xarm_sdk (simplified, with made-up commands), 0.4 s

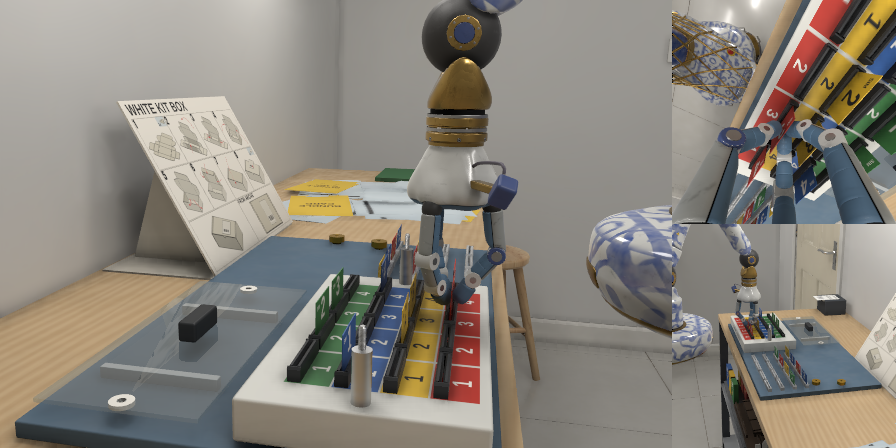R 385 168 92, -1 1 -100, 100 1 -1, 4, tips 0 -11 146, 8 5 146, -7 4 146. Base. Camera 360 818 298, 21 -95 -21, -97 -22 2
arm.set_servo_cartesian([385.1, 167.6, 91.8, -179.6, -0.4, 90.8])
arm.set_gripper_position(21)
arm.move_thumb(0.0, -11.5, 146.2)
arm.move_index(8.4, 4.7, 145.9)
arm.move_middle(-7.0, 4.4, 146.5)
base.move(0.0, 0.0, 0.0)

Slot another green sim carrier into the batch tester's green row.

arm.set_servo_cartesian([386.7, 165.6, 102.5, -179.6, -0.4, 90.8])
arm.set_gripper_position(169)
arm.move_thumb(0.0, -22.0, 146.2)
arm.move_index(18.9, 10.6, 146.0)
arm.move_middle(-19.2, 11.5, 146.2)
base.move(-0.1, 0.1, 0.0)
